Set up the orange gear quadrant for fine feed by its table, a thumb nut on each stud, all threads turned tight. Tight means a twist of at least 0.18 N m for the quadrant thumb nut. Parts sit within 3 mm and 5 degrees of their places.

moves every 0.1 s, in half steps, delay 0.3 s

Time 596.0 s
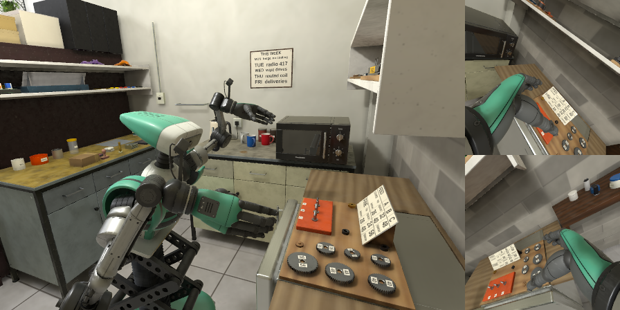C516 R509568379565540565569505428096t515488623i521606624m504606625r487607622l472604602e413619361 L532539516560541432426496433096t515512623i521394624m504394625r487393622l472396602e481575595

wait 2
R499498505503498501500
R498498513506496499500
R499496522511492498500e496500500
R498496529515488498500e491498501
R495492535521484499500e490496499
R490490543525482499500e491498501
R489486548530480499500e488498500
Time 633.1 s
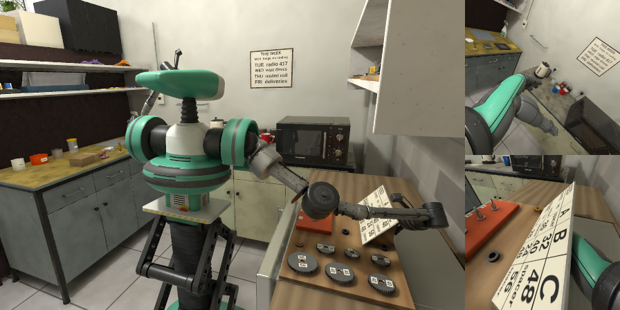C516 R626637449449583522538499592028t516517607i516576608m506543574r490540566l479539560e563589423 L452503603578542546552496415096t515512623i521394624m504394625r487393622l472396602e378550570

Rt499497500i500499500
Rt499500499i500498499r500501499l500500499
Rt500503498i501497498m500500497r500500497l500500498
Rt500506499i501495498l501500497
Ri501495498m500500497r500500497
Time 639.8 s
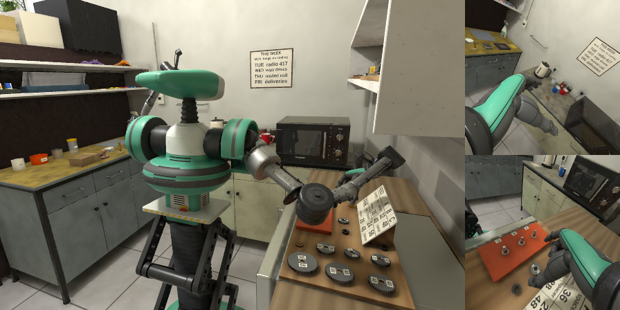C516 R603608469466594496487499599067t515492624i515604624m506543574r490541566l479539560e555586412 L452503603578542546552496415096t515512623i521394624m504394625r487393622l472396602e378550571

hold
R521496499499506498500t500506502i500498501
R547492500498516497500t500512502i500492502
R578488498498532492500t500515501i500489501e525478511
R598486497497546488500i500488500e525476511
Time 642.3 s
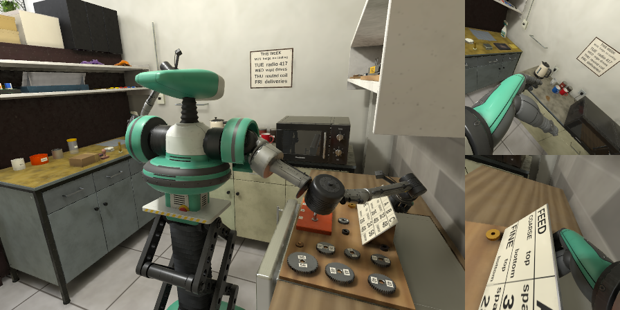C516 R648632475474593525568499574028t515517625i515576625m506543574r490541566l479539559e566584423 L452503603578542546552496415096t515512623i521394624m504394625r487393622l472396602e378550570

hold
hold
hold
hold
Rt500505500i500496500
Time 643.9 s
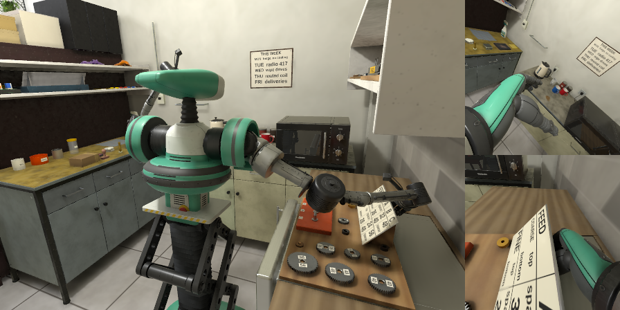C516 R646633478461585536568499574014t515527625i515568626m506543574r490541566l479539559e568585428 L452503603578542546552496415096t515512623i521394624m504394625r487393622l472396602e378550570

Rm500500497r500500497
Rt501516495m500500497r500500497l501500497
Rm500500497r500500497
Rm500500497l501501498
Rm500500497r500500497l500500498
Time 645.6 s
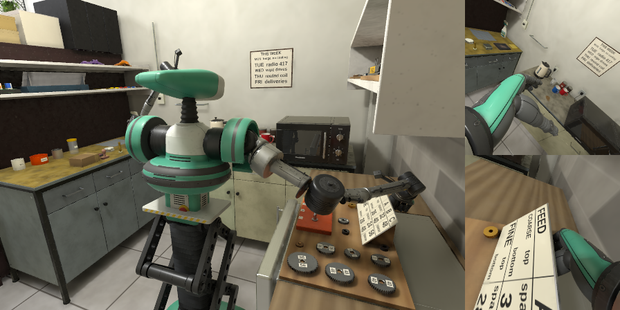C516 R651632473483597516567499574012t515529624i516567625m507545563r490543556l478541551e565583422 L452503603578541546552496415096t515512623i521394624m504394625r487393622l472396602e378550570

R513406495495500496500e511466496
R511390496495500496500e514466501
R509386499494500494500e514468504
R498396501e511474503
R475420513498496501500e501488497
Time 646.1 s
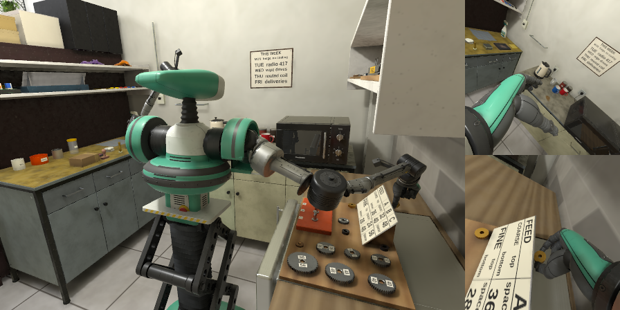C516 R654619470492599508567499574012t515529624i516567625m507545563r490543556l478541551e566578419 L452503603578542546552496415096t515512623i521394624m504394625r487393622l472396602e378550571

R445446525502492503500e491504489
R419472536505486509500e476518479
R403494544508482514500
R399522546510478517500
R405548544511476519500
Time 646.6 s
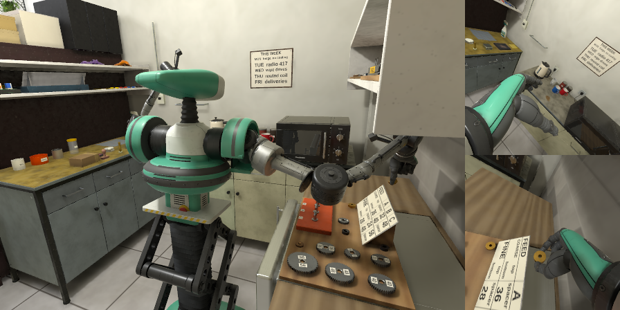C516 R648594474493600507565499576012t515529624i516567625m507545563r490543556l478541551e567574418 L452503603578542546552496415096t515512623i521394624m504394625r487393622l472396602e378550570

R417572540511474519500
R429588537511476519500e472532491
R438596532512478516500e473530493
R445594528510482513500
R459584522507490508500t502515496
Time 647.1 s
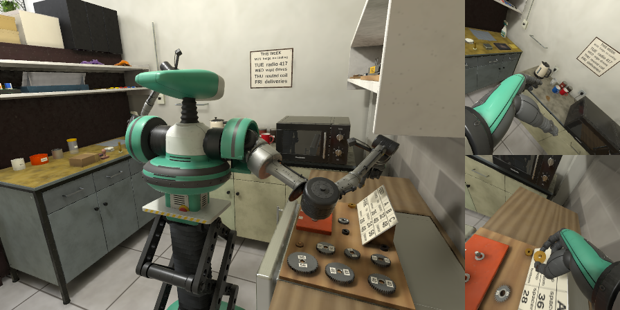C516 R624605485477597512548501588012t515529624i516567625m507545563r490543556l478541551e559582414 L452503603578542546552496415096t515512623i521394624m504394625r487393622l472396602e378550571

R476570514502496503500
R489556504501498502500
R496546500
R500536500
R502526499
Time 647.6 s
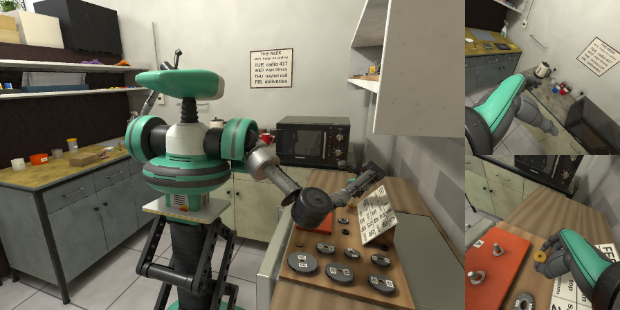C516 R613625490469594514539499592012t516529624i516567625m507545563r490543556l478541551e553589413 L452503603578542546552496415096t515512623i521394624m504394625r487393622l472396602e378550570

R500514500
hold
hold
hold
R500504500
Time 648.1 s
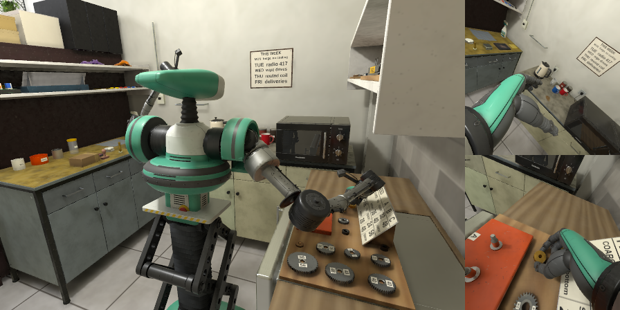C516 R613633490468594514538499592012t516529624i516567625m507545563r490543556l478541551e552592414 L452503603578542546552496415096t515512623i521394624m504394625r487393622l472396602e378550570

R500506500
hold
hold
hold
R500500500t501508498i501492498
R500498500t499500500i500500501
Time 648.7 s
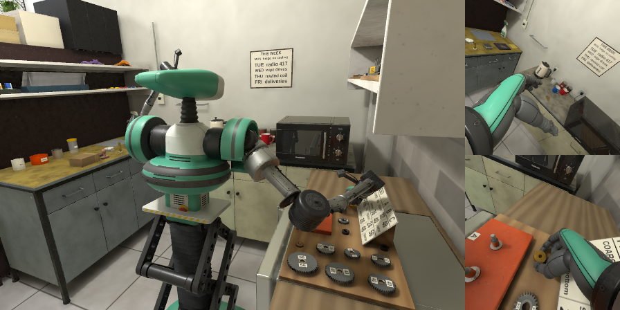C516 R613633490469594514538499592012t516529624i516567625m507545563r490543556l478541551e552592414 L452503603578541546552496415096t515512623i521394624m504394625r487393622l472396602e378550570

R500498500t500499500i500501500
R500498500t500499500i500501500
Rt500498500i500502500
R500494500t500497500i500502500
R500476500499500498500t500494500i500505500m500499504r500498504l500499503
R500452500t499495500m500500506r500499503e504482491
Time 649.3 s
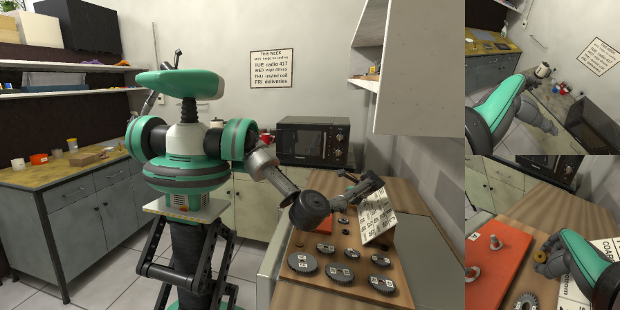C516 R613633490468594514538499592015t516527624i516569625m507545563r490543556l478541551e552592414 L452503603578542546552496415096t515512623i521394624m504394625r487393622l472396602e378550570

R502422496497500495500t499496500i499502500m500500507r500498507l501498506
R508400490496500493500t499497500i499502500m500500506r500499504l501499504
R524398474497500490500t500497500i500503500m500499505r500500504l500500502
R545412455497500490500t500497500r500500502l500500502
R566440435497500490500m500500502r500500502
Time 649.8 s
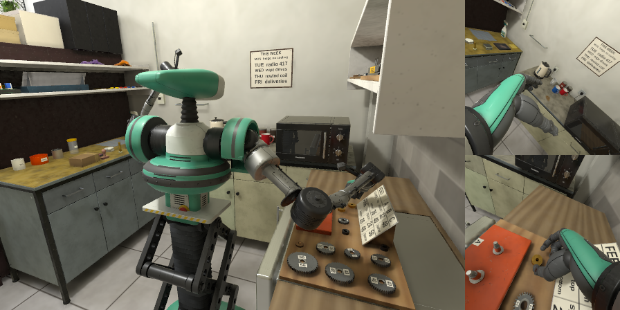C516 R613626490470594513538499592023t516521624i516573625m507544568r490542559l478540553e553589413 L452503603578542546552496415096t515512623i521394624m504394625r487393622l472396602e378550570

R578464424496500489500r500500502l501499502e527470507
R584480418494500490500r500500502e528468509
R585486415494500490500r500499501l500500501e531466514
R584488418495500491500r500499501l500500501e536464521
R579494421497500490500e539460523
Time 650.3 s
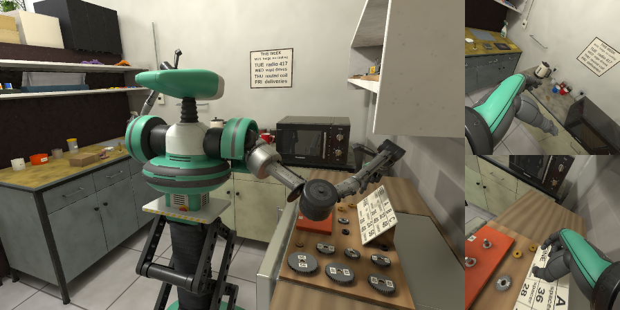C516 R626605477479597510538499592028t515517624i515576625m507543574r490541565l478539558e559582414 L452503603578541546552496415096t515512623i521394624m504394625r487393622l472396602e378550570

R562514436
R542536454497500495500
R516570476
R495594496
R482602506
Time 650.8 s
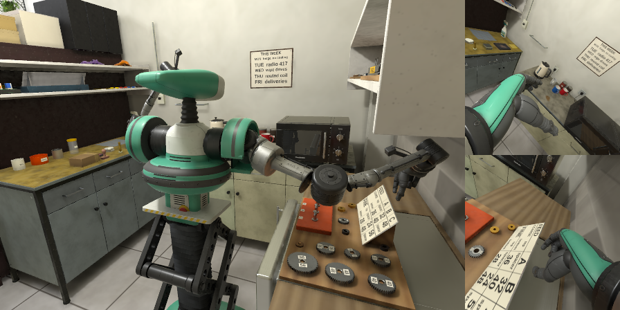C516 R645602458486599508538499592028t515517624i515576625m507544574r490540566l478539560e567573419 L452503603578542546552496415096t515512623i521394624m504394625r487393622l472396602e378550571

R479592508501500502500
R477566509505500513500
R474540511512500528500
R469522514517500541500
R464514514520500546500
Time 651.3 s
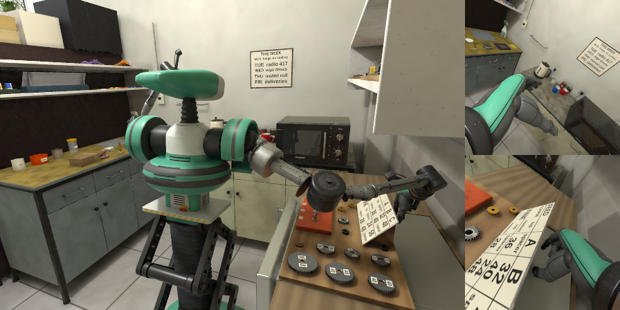C516 R646625455486599506538500592028t515517624i515576625m507544574r490540566l479539560e565580419 L452503603578542546552496415096t515512623i521394624m504394625r487393622l472396602e378550571

R461508516520500546500
R460508515517500541500
R466508513514500536500
R474508511512500528500
R476506510509500523500
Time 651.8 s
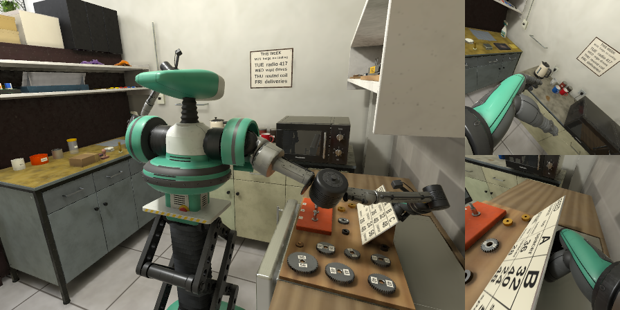C516 R636632459454587520538499592028t515517624i515576625m507544574r490540566l479539560e570580428 L452503603578542546552496415096t515512623i521394624m504394625r487393622l472396602e378550571

R477506509506500518500
R484504505503500510500
hold
hold
hold
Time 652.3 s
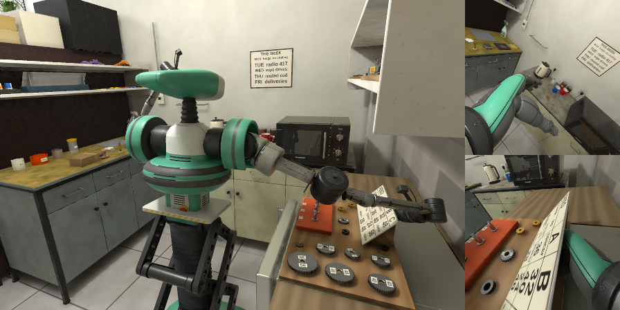C516 R628633462435570528538499592028t515517624i515576625m507544574r490540566l479539560e573582434 L452503603578542546552496415096t515512623i521394624m504394625r487393622l472396602e378550571

Rt500503500i500498500
Rt500505500i500496500
Ri500496500
Rt500504500i500496500
Rt500504500i500496500
Ri500496500
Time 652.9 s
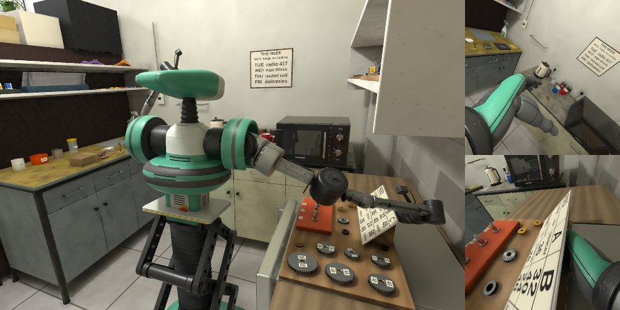C516 R627634463434569528538499592024t515520624i515574625m507544574r490540566l479539560e573582434 L452503603578542546552496415096t515512623i521394624m504394625r487393622l472396602e378550571

Rt500504500i500496500
Rt500504500i500496500
Ri500496500
Rt500501500i500498500
Rt500508498i501492498m500500498r500500498l500501498
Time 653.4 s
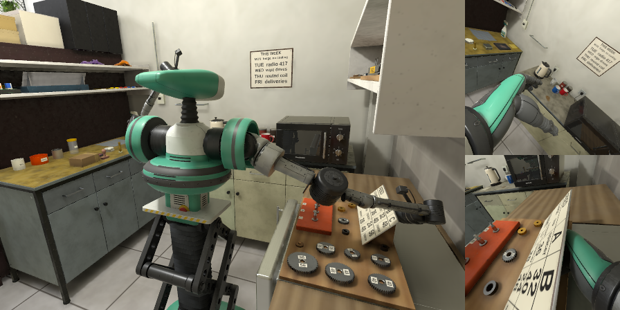C516 R627634463434569528538499592017t515525624i515569625m507544574r490540566l479539560e573582434 L452503603578542546552496415096t515512623i521394624m504394625r487393622l472396602e378550571

Rt501514496i502486496m500500497r500500497l501500497
Rt501517495i502484495m500500497l501501497
Ri502483495m500500497r500500497l501501497
Rm500500497r500500497
Rm500500497r500500497l500500498
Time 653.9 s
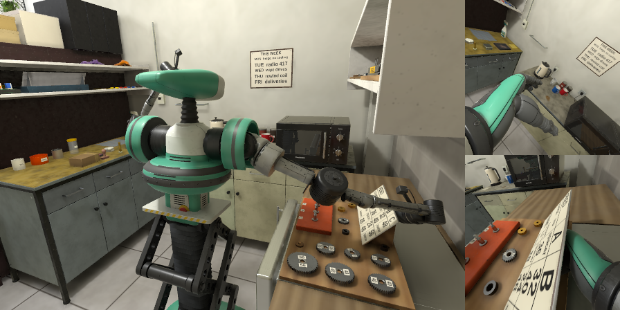C516 R627634463434569528538499592013t515527624i516567625m507544572r490540564l479539558e573582434 L452503603578542546552496415096t515512623i521394624m504394625r487393622l472396602e378550571

R500500500m500500497r500500497l500500498
hold
Rm500500497r500501497l500501498
hold
Rm500500497l500501498
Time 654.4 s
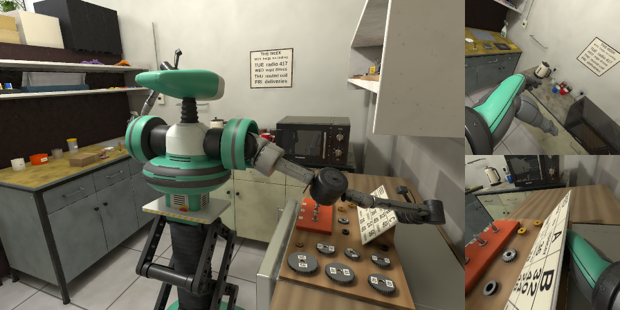C516 R627634463434569528539499592012t515528624i515566625m507544567r490540560l479540554e573582434 L452503603578542546552496415096t515512623i521394624m504394625r487393622l472396602e378550571

Rt502516496m500501498r499501499
hold
R502498499
R513494495497500490500r500501499
R526490489493500481500
R539488484487500466500
R545486482480500454500e478486448
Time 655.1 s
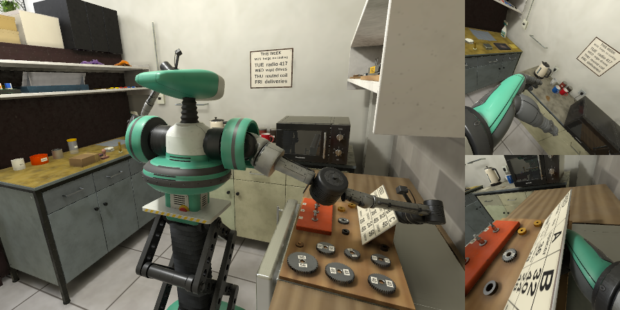C516 R627634463434569528538499592013t515528624i515566625m507545563r490542557l478541551e573582434 L452503603578542546552496415096t515512623i521394624m504394625r487393622l472396602e378550571

R545486482477500449500
R541484483478500448500
R535482484480500451500
R530474487484500458500
R523450491491500473500
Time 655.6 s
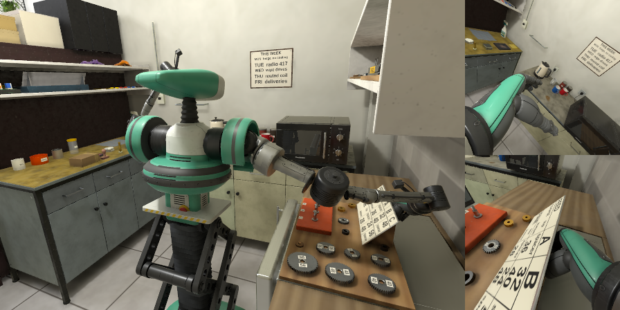C516 R638631458459590517538500592013t515528624i515566625m507545563r490542556l478541551e570579426 L452503603578542546552496415096t515512623i521394624m504394625r487393622l472396602e378550570

R517422493495500487500
R513398495495500491500e508466490
R511388498496500493500e509464495
R494398510e505476497
R477416528501500502500e501484495
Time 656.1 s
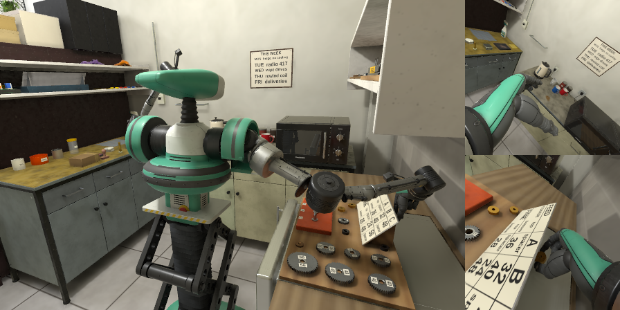C516 R647621454489599506538499593013t515528624i515566625m507545563r490542556l478541551e564579418 L452503603578542546552496415096t515512623i521394624m504394625r487393622l472396602e378550570

R452448549505500513500
R433472568509500523500
R421498579512500532500
R419516583515500537500
R421536582518500543500e488526500
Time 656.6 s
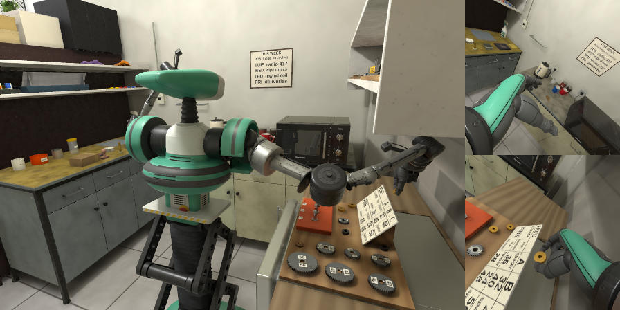C516 R643597460489599506538499592013t515528624i515566625m507545563r490542556l478541551e565573416 L452503603578541546552496415096t515512623i521394624m504394625r487393622l472396602e378550570

R424550580519500544500e488524500
R425558577518500543500
R427560576517500541500
R427560576517500536500
R430558574514500531500e485532506
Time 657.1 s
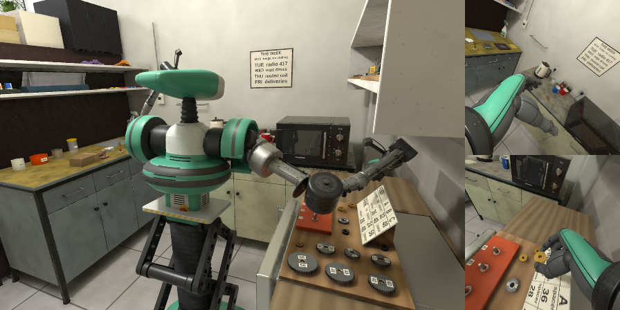C516 R622602481458589518538500592013t515528624i515566625m507545563r490542556l478541551e562579415 L452503603578542546552496415096t515512623i521394624m504394625r487393622l472396602e378550570

R446560558509500520500e486526504
R464560538506500510500e489522504
R482558517503502505500
R494548506
R500538500
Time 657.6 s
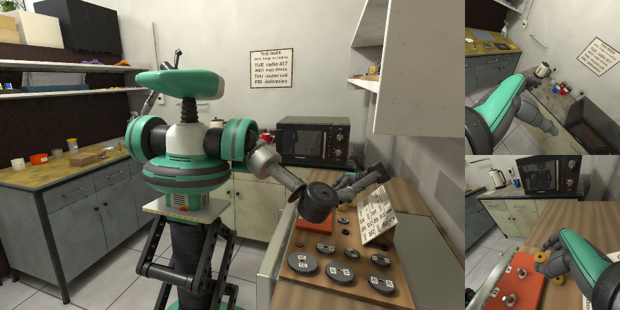C516 R603617499435571527538500593013t515528624i515566625m507545563r490542556l478541551e558587417 L452503603578542546552496415096t515512623i521394624m504394625r487393622l472396602e378550570

R500528500
R500516500
hold
hold
hold
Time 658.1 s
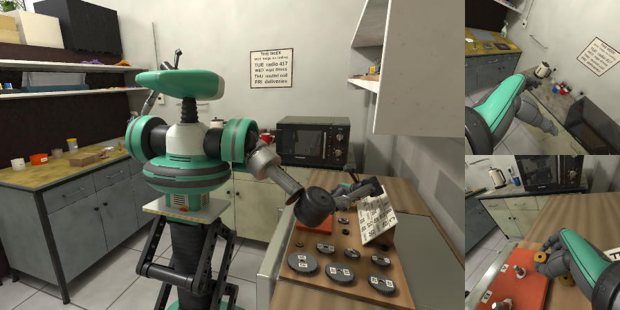C516 R601628502433569528538499592013t515528624i515566625m507545563r490542556l478541551e557591418 L452503603578542546552496415096t515512623i521394624m504394625r487393622l472396602e378550570

R500500500t501512497i501488497
R500498500t500504499i500496499
R500496500t500499500i500501500
Rt500499500
Rt500498500i500501500
R500496500t500498500i500502500
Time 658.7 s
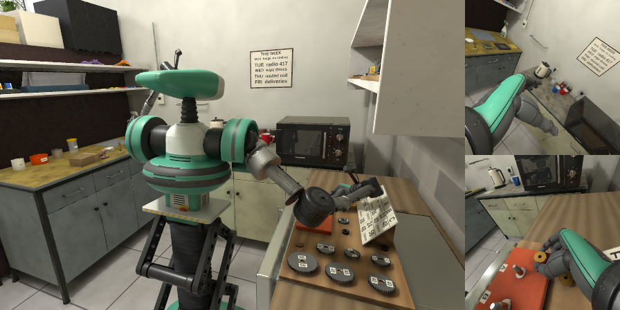C516 R601629502434569528538499592013t516528624i515567625m507545563r490542556l478541551e557591418 L452503603578542546552496415096t515512623i521394624m504394625r487393622l472396602e378550570

R500480500t500494500i500506500m500500502r500499501l500499501
R499460498t500497500i500503500m500499504r500498503l501498502
R499444494t500494500i500505500m500499507r500498506l501498505
R498438485m500499507l500500504e498482485
R495448461497506502500m500500506l500500503
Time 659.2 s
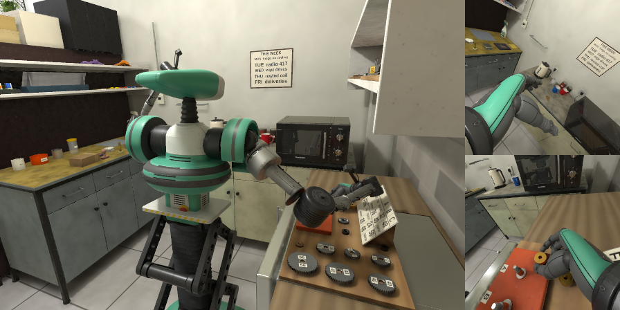C516 R601627502433569528538499592019t515524624i515571625m507545564r490542556l478541551e557591418 L452503603578542546552496415096t515512623i521394624m504394625r487393622l472396602e378550570

R492460432493514504500r500500502l500500502
R490472404489524504500m499500502r500500502
R488476389487532505500r500500502l500500502
R487480384483538507500r500500502e418508456
R486480383480540509500m500500501r500500502l501500502e420518471
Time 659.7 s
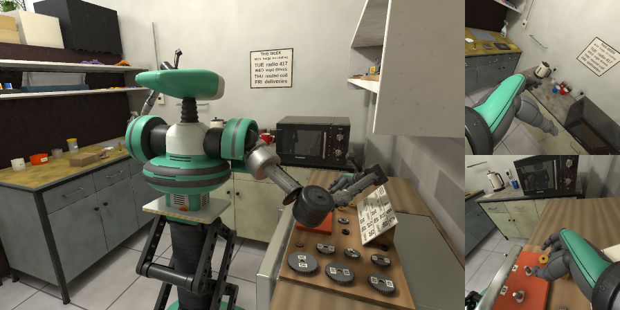C516 R600615496434569529541501591026t515518624i515575625m507543572r490540562l478540556e553588412 L452503603578542546552496415096t515512623i521394624m504394625r487393622l472396602e378550570

R486480383478544511500e422518479
R487480384477546509500e427504478
R491482382477546509500e437504484
R495488382478546511500e448498487
R505500383480544509500
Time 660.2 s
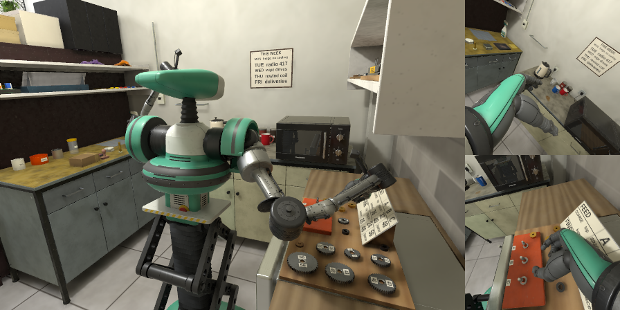C516 R598609467441571540568516572027t515518624i515576625m506543574r490540565l479539559e532591402 L452503603578541546552496415096t515512623i521394624m504394625r487393622l472396602e378550570

R518510385480542509500
R530524389482538508500e495498499
R538534399485532506500e510506506
R540544423489524504500
R540552450492514502500
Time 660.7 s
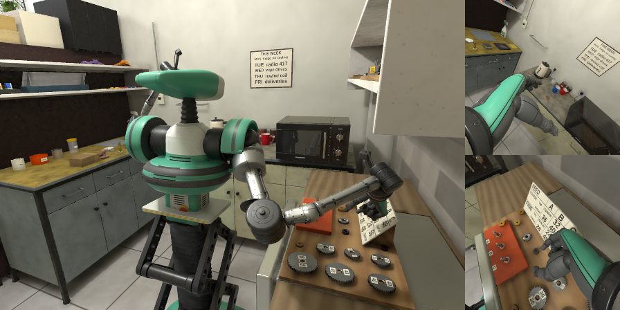C516 R598606434455575548589533530027t515518624i515576625m506543574r490540566l479539559e519589398 L452503603578541546552496415096t515512623i521394624m504394625r487393622l472396602e378550571

R536558486494506501500
R531558509497502499500
R522544517
R512526512
R504510507
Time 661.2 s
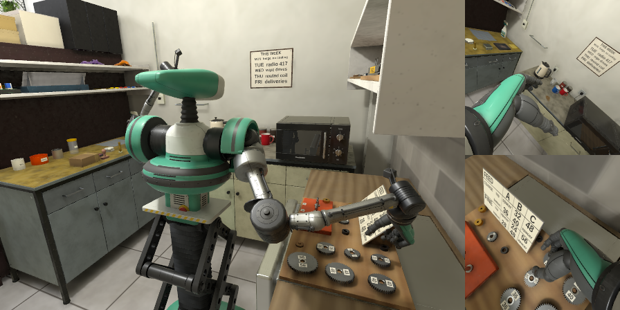C516 R608618417462578549592539510027t515518624i515576625m506543574r490540566l479539559e523590399 L452503603578541546552496415096t515512623i521394624m504394625r487393622l472396602e378550570

R501504502
hold
hold
hold
R506504510
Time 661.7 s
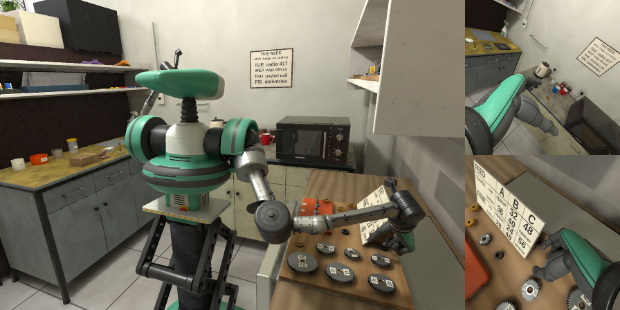C516 R611625419462578549592538510027t515518624i515576625m506543574r490540566l479539559e525592400 L452503603578541546552496415096t515512623i521394624m504394625r487393622l472396602e378550570

R514510520
R517514525
R516516523
R509518515
R505518509
hold
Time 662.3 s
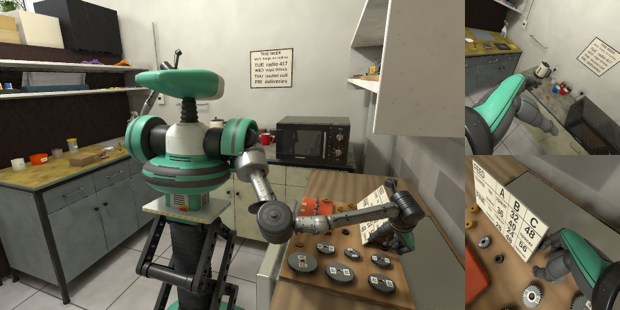C516 R613626423462578549592538510027t515518624i515576625m506543574r490540566l479539559e527593401 L452503603578541546552496415096t515512623i521394624m504394625r487393622l472396602e378550570

hold
hold
R500504500
R501506502
hold
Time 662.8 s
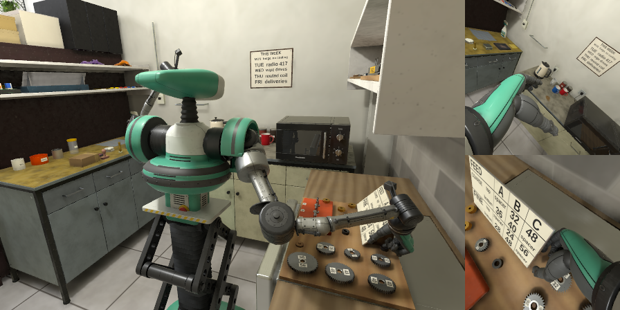C516 R615630425462578549592538510027t515518624i515576625m506543574r490540566l479539559e528594402 L452503603578542546552496415096t515512623i521394624m504394625r487393622l472396602e378550570

hold
R498504501i500502500
hold
R497504499
R486502496i499503500
R474502492
R466502490i499502501
